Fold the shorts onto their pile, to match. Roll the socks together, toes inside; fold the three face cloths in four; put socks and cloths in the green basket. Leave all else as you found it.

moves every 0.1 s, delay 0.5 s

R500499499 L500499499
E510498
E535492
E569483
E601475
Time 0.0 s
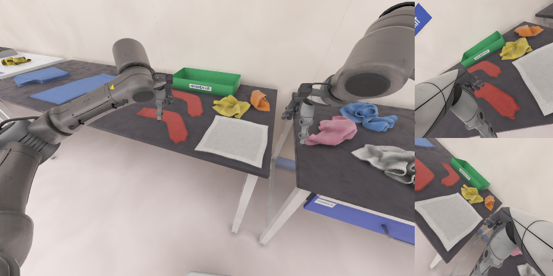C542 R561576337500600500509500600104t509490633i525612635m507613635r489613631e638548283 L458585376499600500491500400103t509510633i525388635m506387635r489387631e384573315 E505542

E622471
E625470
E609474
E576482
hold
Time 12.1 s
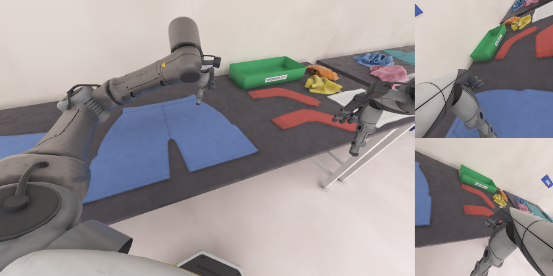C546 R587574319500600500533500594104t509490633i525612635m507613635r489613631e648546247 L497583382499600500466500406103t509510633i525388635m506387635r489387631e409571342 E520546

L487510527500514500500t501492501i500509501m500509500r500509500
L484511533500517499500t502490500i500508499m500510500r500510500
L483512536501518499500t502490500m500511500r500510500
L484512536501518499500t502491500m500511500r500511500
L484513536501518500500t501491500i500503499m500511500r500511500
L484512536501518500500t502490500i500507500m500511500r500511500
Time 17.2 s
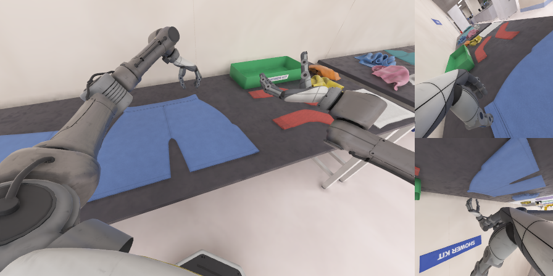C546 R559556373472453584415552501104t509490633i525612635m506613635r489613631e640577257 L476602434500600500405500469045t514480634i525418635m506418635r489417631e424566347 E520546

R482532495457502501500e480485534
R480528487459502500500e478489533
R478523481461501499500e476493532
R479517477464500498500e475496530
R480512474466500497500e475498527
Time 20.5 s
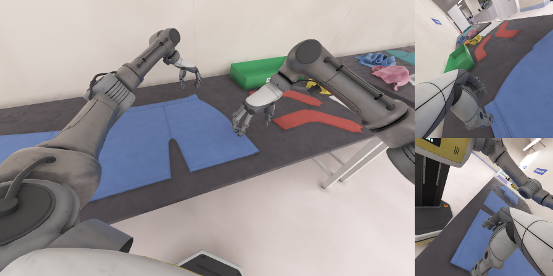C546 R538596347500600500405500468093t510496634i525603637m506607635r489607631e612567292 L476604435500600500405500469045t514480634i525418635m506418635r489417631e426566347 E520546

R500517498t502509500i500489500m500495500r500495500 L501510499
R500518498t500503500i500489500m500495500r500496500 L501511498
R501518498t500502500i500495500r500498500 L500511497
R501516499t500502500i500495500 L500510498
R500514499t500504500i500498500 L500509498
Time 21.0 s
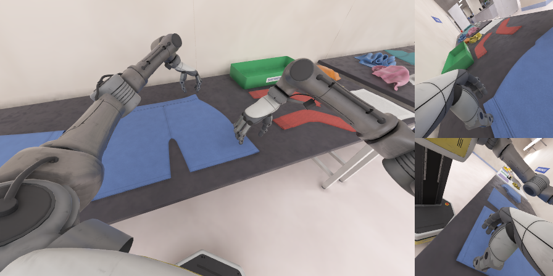C546 R539606346500600500405500468063t512512634i525596635m506588635r489588631e613573290 L476610438500600500405500468045t514480634i525418635m506418635r489417631e430567348 E520546

R500511499t501514498i500492499m500496499 L501508497
R500508498t500501500i500499500m501500500 L500506497
R501504498m500501500
Rt499493501
R501499499i500501500
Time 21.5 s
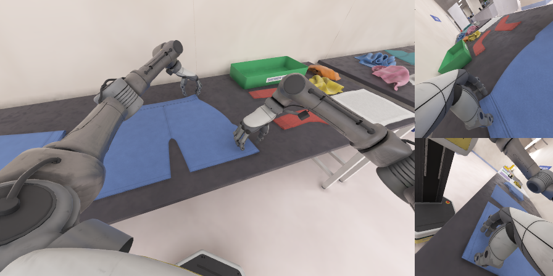C546 R539615346500600500405500468049t513518634i525584635m506582635r489583631e613579289 L476616438500600500405500468045t514480634i525418635m506418635r489417631e431569348 E520546

hold
hold
hold
L501498497
L502497495
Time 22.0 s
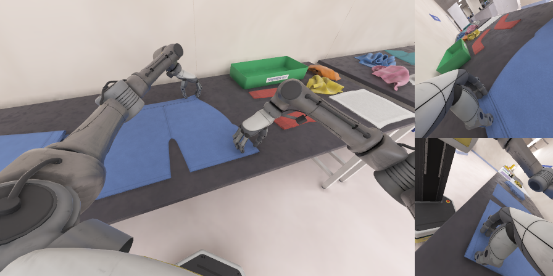C546 R539619346500600500405500468044t514521634i525582635m507582635r489582631e613581288 L476619438500600500405500468045t514480634i525418635m506418635r489417631e432571348 E520546

hold
hold
hold
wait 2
R500501499 L501500497
R500503499 L501502498
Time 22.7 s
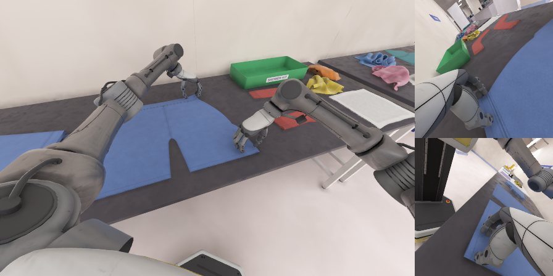C546 R539619346500600500405500468046t514520634i525582635m506582635r489582631e613581288 L476619437500600500405500468045t514480634i525418635m506418635r489417631e431571347 E520546

R500504498 L500503498
R501503499 L500502498
R501502499 L500502497
R500502499 L501502497
R500503498 L501502497
R501503499 L501502498
hold
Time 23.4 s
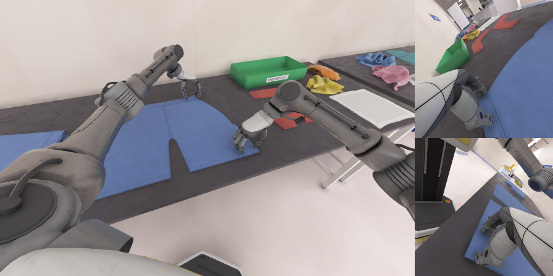C546 R538620346500600500405500468046t514520634i525582635m506582635r489582631e612582288 L476620437500600500405500468045t514480634i525418635m506418635r489417631e431572347 E520546

hold
hold
L500500498t500501500
Ri501500501 L500501498m500501500
R501502499 L500502498
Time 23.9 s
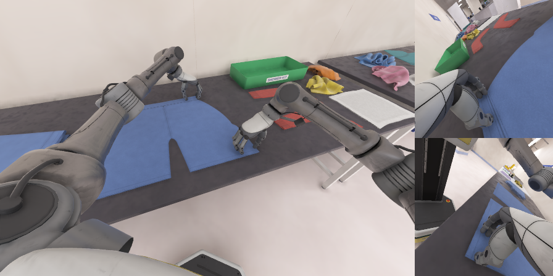C546 R539621346500600500405500468045t513520634i525582635m506582635r489582631e612583288 L476621437500600500405500468045t514480634i525418635m506418635r489417631e431572347 E520546

R501503499m500500501
hold
L500502498m500500501
R501503499 L500503498
Ri501500500
Rt500500499 Li501500501
R501502499
Rm500501500
Lm500499500
Ri500501499
Rt500500501 L500503497500500500500
Li500499500
hold
R500502499t500501500m500499500r500498500 Lt500499500i500503499m500501500r500502500
R499502498t501504500i500496501m500496501r500495500 L499502497t501495500i500506499m500505500r500505500
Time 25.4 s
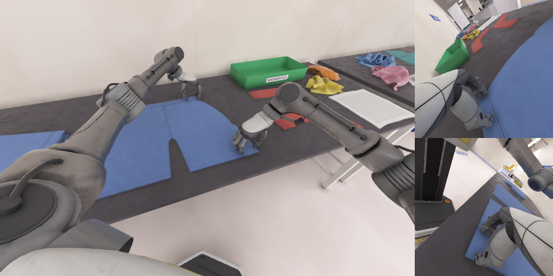C546 R539621346499600500405499469045t514520633i525581636m507582635r489582631e612583288 L476622438500600500405500468045t514480634i525419636m507419635r489417631e432572348 E520546

R498502498t501505500r500495500 L498503497i500506500
R498503498m500496500r500495500 L497503497m500505500r500505500
R498503498t501504500i500495500m500495500r500495500 L497503497t501496500i500504500m500504500r500505500
R498503498t501504500i500495500m500495500r500495500 L497503497t501496500i500506500m500504500r500505500
R498503498t501504500i500495500m500495500r500495500 L496503497m500505500r500505500
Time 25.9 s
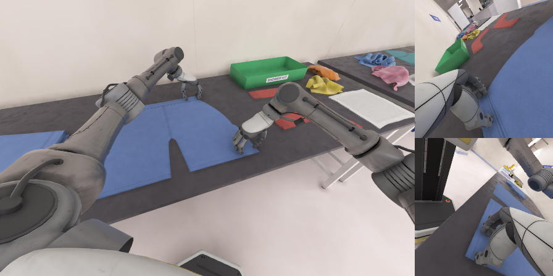C546 R538622346500600500405500468045t514520634i525582635m506581635r489582631e612583288 L476622438500600500405500468044t514480634i525420635m507419635r489418631e431573348 E520546

R498503498t501505500i500495500m500495500r500495500 L496503497t501496500i500505500m500504500r500505500
R498503498t501505500i500495500m500495500r500495500 L496503497t501496500i500506499m500504500r500505500
R498503498t501505500i500495500m500495500r500495500 L496502497i500506499m500504500r500505500
R498503498t501505500i500495500m500495500r500495500 L496502497t500497501i500506500m500504501r500505500
R497503498t501505500i500495500m500495500r500495500 L497502497t500497500m500504500r500505500
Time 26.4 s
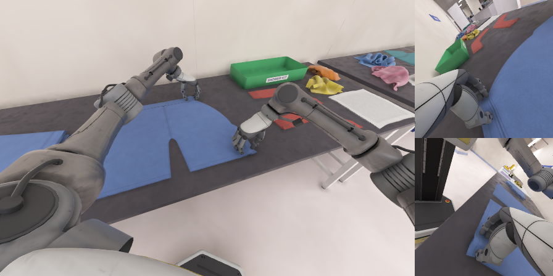C546 R537621346499600500405499468032t514526634i525575635m506574635r489573631e612583289 L475622437500600500405500468032t514475634i525427636m507426635r489426631e430573347 E520546

R497503498t501505500i500495500m500495500r500495500 L497502497t500497500i499505500m500505500r500505500
R498503498t501505500i500495500m500495500r500495500 L496503497t501496500i499506500m500505500r500505500
R498503498t501505500i500495500m500495500r500495500 L496502497i500506499m500505500r500505500
R498503497t501506500i500495500m500495500r500495500 L496502497t500497500i500507499m500505500r500505500
R498503497t501507500i500495500m500495500r500494500 L496502498t501497500i500507499m500505500r500505500
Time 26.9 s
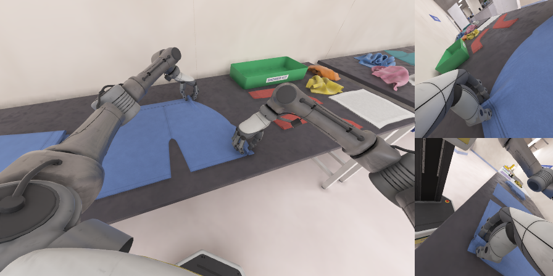C546 R536621345500600500405500469020t515532634i525568635m506568635r489566631e611583289 L474622437500600500405500468019t515469634i525433636m507432635r489434631e428574347 E520546

R499503498t501503499i500495500m500495500r500494500 L497502498t500497501m500505500r500506500
Ri500494500m500494500r500494500 Lt500497501i499506500m500505500r500506500
Ri500493499m500494499 Lt501495500i499507499m500506500
Ri500493499m500499499 Lt500498499m500507499
R501503499t502515496i499494497m500496498 Lt501489497i498508497m499505498
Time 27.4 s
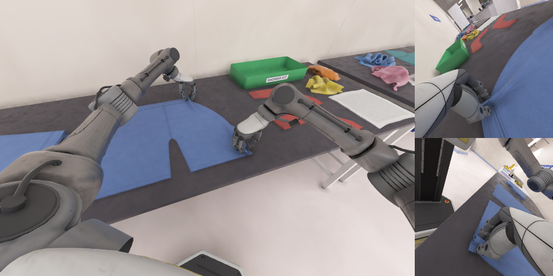C546 R534621345500600500405500468010t516535635i525561636m506561636r489558632e611583289 L472622436500600500405500469007t516463634i525440636m507439635r489442632e426574346 E520546

Rt504531489i497486493m500492496 L499503499t503472490i496516494m499509495
Rt506544480i495480489m499487494 Lt506457480i494524489m498512493
Rt506546477i495481489m499485493 Lt507454476i493527487m499514492
Rt506545477 L499502499t507454476
Rt506542478i494478488 Lt506454476i493526487
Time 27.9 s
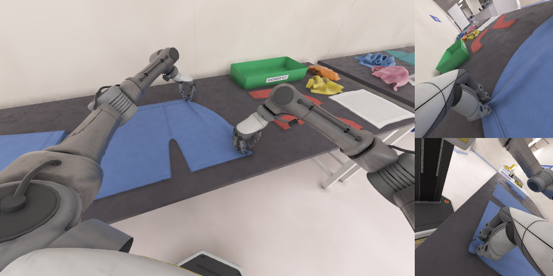C546 R533621345500600501405500468008t516533635i525555636m506558636r489552632e611583289 L472621436501600500405501468004t516465635i526444636m507443637r489448632e426574346 E520546

Rt506542477i494476488m498485492 Lt507454475i493526486m496515492
R501503498t506542477 Lt507454475
Rt506542477m497484492 Lt507453475
Rt506543477i493476487 Lt507454475
Rt506543477 Lt507454475
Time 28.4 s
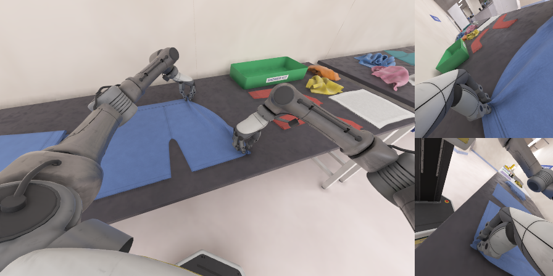C546 R534621345500600500405500468000t517541634i525554635m508558636r489552632e611583290 L472621436500600500405500468001t516462635i525446636m510444636r489448632e426574346 E520546

Rt506543476 Lt507454475
R501502498t506543476 Lt507454475
R498497498t506543476 L499499498t507454475
R494490497t506543476 L498496498t507454475
R490482495t506543476 L496492498t507454475
R487476493t506543476 L495488497t506454475
R486475493t506543476 L495487496t506454475
R485477493t506543476 L495488496t506455475
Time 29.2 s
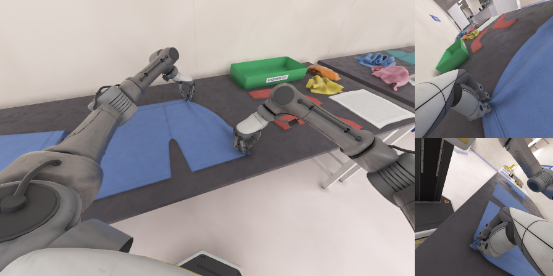C546 R533621345500600501405500468000t517540634i525553635m508558636r489552632e611583289 L472621436500600500405500468000t517461635i526445636m502446635r489450631e426574346 E520546

R485477494499501500500t506543476 L495488496t506455475
R484478494t506543476 L495489496t506455475
R483479493500500500500t506543476 L495490496t506455475
R483480493500499500500t506543476 L495490496500499501500t506455475
R483479493500499500500t506543476 L494489496t506455475
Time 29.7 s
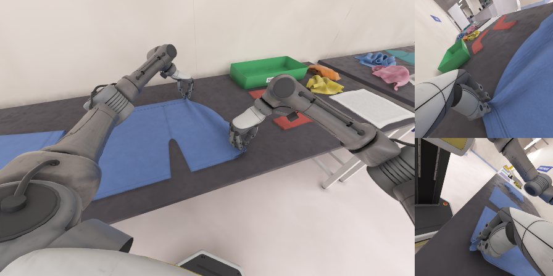C546 R528612342500600500405500468000t517540634i525553635m508558637r489552632e609579291 L470618435500600500405500468000t517461635i526444636m502446635r489450631e423573345 E520546

R483480493500499500500t506543476 L493490496500499500500t506455475
R482481492t506543476 L493490496t506455475
R481481492t506543476 L493491496500499500500t506455475
R480481492500499501500t506543476 L493490496t506455475
R480482492t506543476 L492491495t506455476
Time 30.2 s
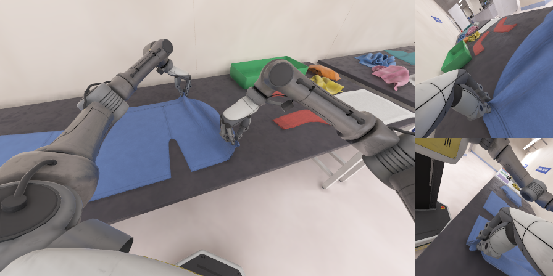C546 R520602339501600499405500468000t517540634i525553635m508558637r489552632e605574296 L467613434500600500405500468000t517461635i526444636m502446635r489450631e420572345 E520546

R480482492500499500500t506543476 L492491495500499500500t506455476
R479483492t506543476 L492492495t506455475
R480485492t506543476 L492492496t506455475
R483487493t506543476 L493493496t506455475
R487490494t506543476 L495494496t506455475
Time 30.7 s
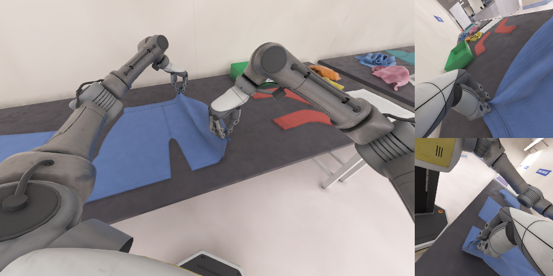C546 R510592336501600499406500467000t517540634i525553635m508558637r489552632e599568300 L463608433500600500406500466000t517461635i526445636m502446635r489450631e416570344 E520546

R491493496t506543476 L496496497500499500500t506455475
R495496497t506543476 L498497498t506455475
R499498498500499501500t506543476 Lt506455475
Rt506543476 Lt506455475
Rt506543476 Lt506455475
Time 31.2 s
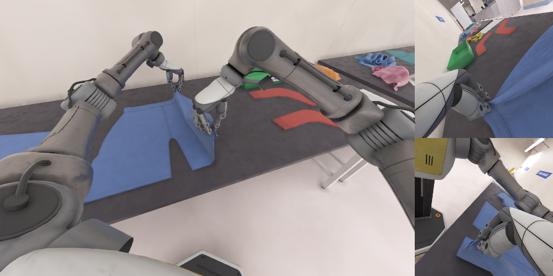C546 R499584333501600499406501466000t517540634i525553635m508558637r489552632e592563304 L459605431500600500406500465000t517461635i526445636m502446635r489450631e412569342 E520546

Rt506543476 Lt506455475
Rt506543476 Lt506455475
Rt506543476 L500499499t506455475
Rt506543476 Lt506455475
Rt506543476 Lt506455475
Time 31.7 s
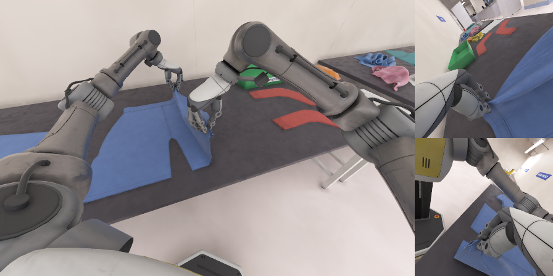C546 R497582332500600499406500465000t517540634i525553635m508558637r489552632e590562305 L458604431500600500406500465000t517461635i526445636m502446635r489450631e411569342 E520546

Rt506543476 Lt506455475
Rt506543476 Lt506455475
Rt506543476 Lt506455475
Rt506543476 Lt506455475
Rt506543476 Lt506455475 B498503499
Rt506543476 Lt506455475 B492510496
Rt506543476 Lt506455475 B484520493
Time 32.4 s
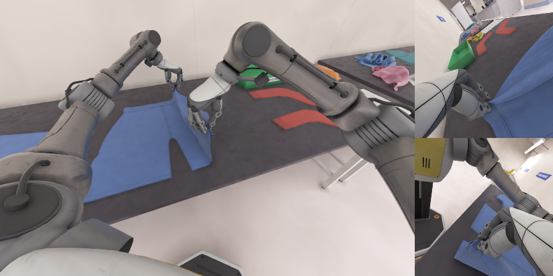C546 R497582332500600499406500465000t517540634i525553635m508558637r489552632e590562305 L458604431500600500406500465000t517461635i526445636m502446635r489450631e411569342 E520546

R497498497501500499500t506543476 Lt506455475 B477529491
Rt506543476 Lt506455475 B470537489
Rt506543476 Lt506455475 B464544487
Rt506543476 Lt506455475 B461549485
Rt506543476 Lt506455475 B459552484
Rt506543476 Lt506455475 B458553483
Rt506543476 Lt506455475 B459552483
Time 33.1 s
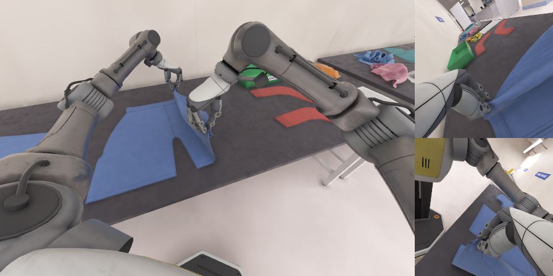C546 R496582332500600499406500465000t517540634i525553635m508558637r489552632e589562304 L457604431500600500406500465000t517461635i526445636m502446635r489450631e409569341 E520546

Rt506543476 Lt506455475 B461549485
Rt506543476m497483491 Lt506455476 B465544487
Rt506543476 Lt506455476 B470537489
Rt506543476 Lt506455475 B477529491
Rt506543476 Lt506455475 B485519494
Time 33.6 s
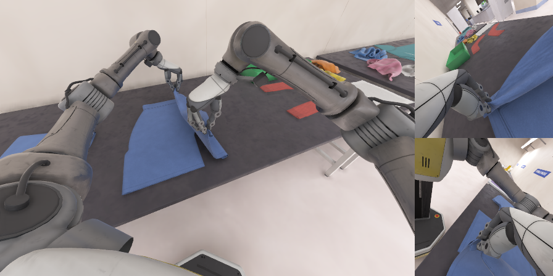C546 R496582332501600500406500465000t517540634i525553635m508558637r489552632e590561305 L458604431500600500406500465000t517461635i526445636m502446635r489450631e411569342 E520546

Rt506543476 Lt506455475 B493509497
Rt506543476 Lt506455476
Rt506543476 Lt506455476
Rt506543476 Lt506455475
Rt506543476 Lt506455475
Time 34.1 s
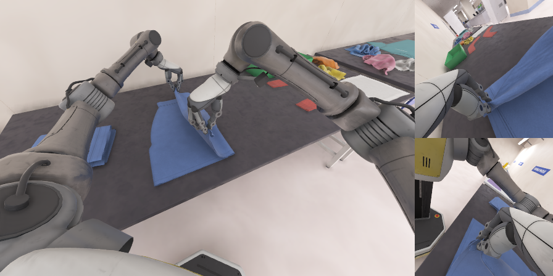C546 R497582332501600500406501465000t517540634i525553635m506557637r489551632e590562304 L458604431500600500406500465000t517461635i526445636m502446635r489450631e411569342 E520546

Rt506543476 Lt506455475
Rt506543476 Lt506455476
Rt506543476 Lt506455476
Rt506543476 Lt506455475
Rt506543476 Lt506455475
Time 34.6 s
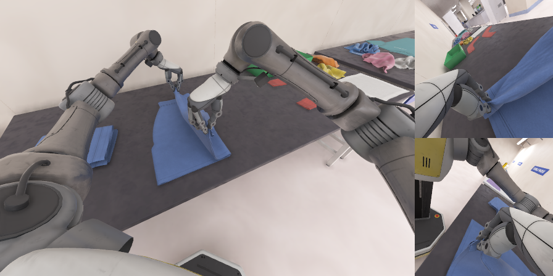C546 R497582332500600499406500465000t517540634i525553635m505557636r489551632e590562305 L458604431500600500406500465000t517461635i526445636m502446635r489450631e410569342 E520546

Rt506543476 Lt506455475
R499500498t506543476 L500499498t506455476
R494504496501500498500t506543476 L498500497501500499500t506455476
R489508493502499497500t506543476 L496500497501499497500t506455475
R483511490502499495500t506543476 L493502496502499496500t506455475
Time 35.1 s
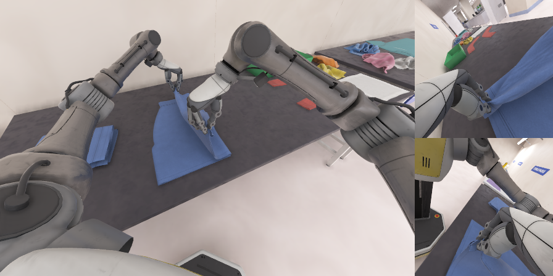C546 R497582332501600500406500465000t517540634i525553635m505557636r489551632e590562305 L458604431500600500406500465000t517461635i526445636m502446635r489450631e411569342 E520546

R481514489502499494500t506543476 L493503496502499495500t506455475
R481516490503499494500t506543476 L493504496502499495500t506455476
R482517490503499495500t506543476 L493504496502499495500t506455476
R483517490503499495500t506543476 L494504495502500495500t506455476
R483517490503499495500t506543476 L493505495502500495500t506455476
R483517491503499495500t506543476 L493505496502499495500t506455476
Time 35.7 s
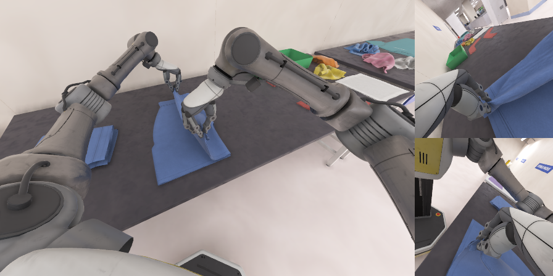C546 R492585330505600501407505465000t517540634i525553635m505557636r489551632e587561306 L456605430503600501407504464000t517461635i526444636m502446635r489450631e408571340 E520546

R484518490503499494500t506543476 L494506497502499495500t506455476
R485518491503499494500t506543476 L494506497502499495500t506455476
R485519491503499494500t506543476 L495506497502499495500t506455476
R485520492503499494500t506543476 L494507496502499495500t506455476
R486520492503499493500t506543476 L495508496503500495500t506455476
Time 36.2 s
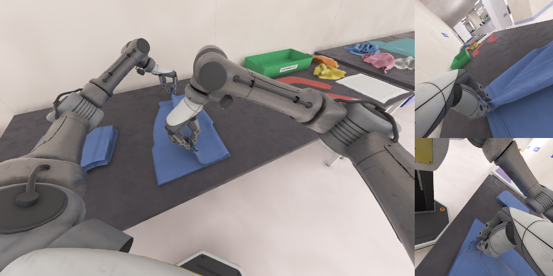C546 R483595326515599506408516463000t517540634i525554636m505557636r489551632e578562308 L453608429512599505408513463000t517461635i526444636m502446635r489450631e402575336 E520546

R487521492503499493500t506543476 L494509496503500495500t506455476
R487521492503499494500t506543476 L495509497502499495500t506455476
R489520493503499495500t506543476 L496508497502499495500t506455476
R491516494503499495500t506543476 L497508497502500496500t506455476
R493513495502499496500t506543476 L498506498501500497500t506456476
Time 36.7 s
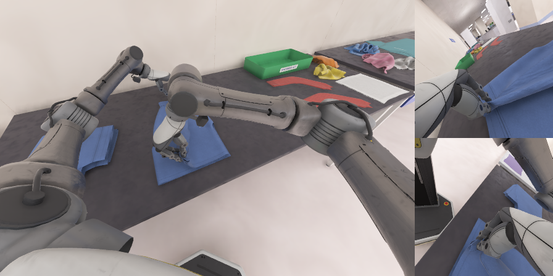C546 R475605322526596511412528463000t517540634i526554636m505557636r489551632e567562310 L450612428521597509410523462000t517460635i526444636m502446635r489450631e398580332 E520546

R496508496502499498500t506543476 L498503498501500498500t506456475
Rt506543476 Lt506456476
R500500498500500500500t506543476 Lt506456476
Rt506543476 L501499499t506456476
Rt506543476 Lt506456476
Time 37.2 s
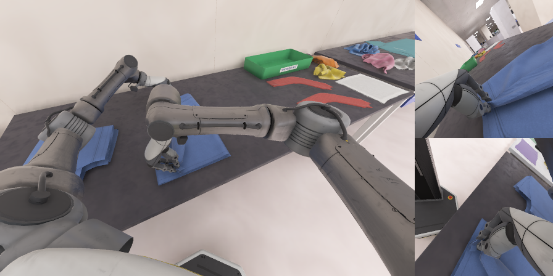C546 R470616319537592516416540463000t517540634i526554636m505557636r489551632e557564310 L448617427530595513413532463000t517460635i526444636m502446635r489450631e395586329 E520546

Rt506541478i493477488m500486492r500501500 Lt506458477i492527486m503512493
R501499499500500502500t503527488i496488494m501494495r500507500 L501499498499499501500t503472487i496515493m504504496r500491501
R501499499499500503500t500504497i499507499m501508498r500514500 L501499499498499503500t500496497i499496499m504492500r500486501
R502499499498500504500t498490500i500515500m501514499r500517501 L501499499498500503500t498510499i499486500m503485500r500483501
R501499499498500504500t498486501i500520501m500514500r500511500 L501499499499500503500t498513500i498485499m502484500r500485500
